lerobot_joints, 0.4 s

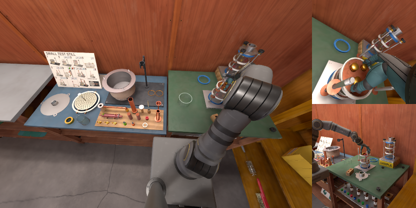R joints 21 21 -16 96 21 29 -20, 505 -264 166, 0 3 -100, 88 -47 -1, 68, tips 13 0 105, 18 81 107, 3 80 105. Torso joints 508. Base. Camera 10 162 667, 54 3 -84, 6 -100 0
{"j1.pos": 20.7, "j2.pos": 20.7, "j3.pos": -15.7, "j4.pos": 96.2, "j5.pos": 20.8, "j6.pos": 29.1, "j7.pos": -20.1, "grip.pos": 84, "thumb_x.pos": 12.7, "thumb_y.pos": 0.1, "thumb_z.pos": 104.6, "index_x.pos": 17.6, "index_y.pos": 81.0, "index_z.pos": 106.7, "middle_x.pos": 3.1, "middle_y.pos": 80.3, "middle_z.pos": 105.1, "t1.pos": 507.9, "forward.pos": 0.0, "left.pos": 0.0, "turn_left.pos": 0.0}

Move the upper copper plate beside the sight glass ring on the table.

{"j1.pos": 22.0, "j2.pos": 17.2, "j3.pos": -14.8, "j4.pos": 97.1, "j5.pos": 22.5, "j6.pos": 29.3, "j7.pos": -21.7, "grip.pos": 66, "thumb_x.pos": 12.9, "thumb_y.pos": 17.6, "thumb_z.pos": 104.7, "index_x.pos": 16.2, "index_y.pos": 74.7, "index_z.pos": 107.7, "middle_x.pos": 3.4, "middle_y.pos": 71.8, "middle_z.pos": 105.2, "t1.pos": 508.1, "forward.pos": 0.0, "left.pos": 0.0, "turn_left.pos": 0.0}
